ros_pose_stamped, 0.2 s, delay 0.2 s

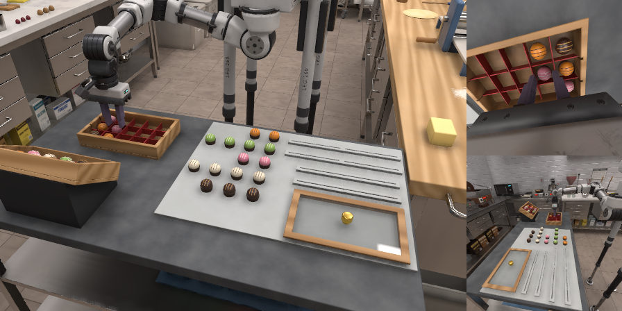R 671 -292 51, -1 -1 -100, 10 -100 1, 32. Base. Camera 1403 371 603, -75 -30 -59, -37 93 0
pose: {position: {x: 0.6707, y: -0.2919, z: 0.0515}, orientation: {x: 0.999, y: 0.049, z: -0.006, w: 0.003}}
gripper: {position: 0.0320}
base: {forward: 0.0000, left: 0.0000, turn_left: 0.000}

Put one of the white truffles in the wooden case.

pose: {position: {x: 0.6854, y: -0.2315, z: 0.0831}, orientation: {x: 0.981, y: 0.192, z: -0.005, w: 0.002}}
gripper: {position: 0.0410}
base: {forward: -0.0002, left: -0.0002, turn_left: 0.000}
